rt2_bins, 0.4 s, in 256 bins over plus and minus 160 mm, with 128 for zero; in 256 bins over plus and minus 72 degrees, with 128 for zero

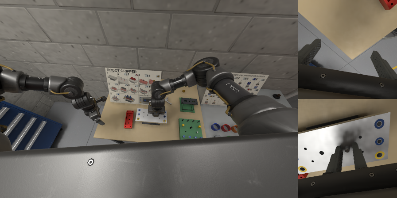R 399 -73 76, 0 0 -100, -15 -99 0, 22. L 384 306 152, 0 0 -100, -91 -43 0, 110. Base. Camera 117 -4 793, 51 -3 -86, -6 -100 0

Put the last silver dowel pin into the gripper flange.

0 125 121 152 128 128 128 203 128 128 128 128 128 128 0 128 128 128
